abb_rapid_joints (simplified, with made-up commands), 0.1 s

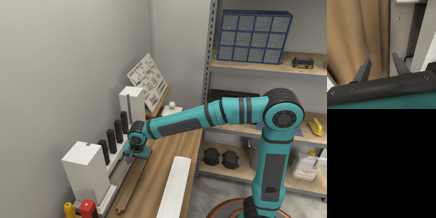R joints -47 1 114 -7 54 85, 498 440 824, 20 8 -98, 55 81 19, 55. Base. Camera -238 686 1637, 73 -41 -54, -50 -87 -1
MoveAbsJ [-47.1,1.0,113.8,-6.6,53.5,85.4], v10, fine, tool0;
g_MoveTo 55.3;
Set_base [0.0,0.0,0.0];

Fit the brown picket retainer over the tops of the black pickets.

MoveAbsJ [-46.8,3.8,111.1,-1.9,62.4,90.4], v200, fine, tool0;
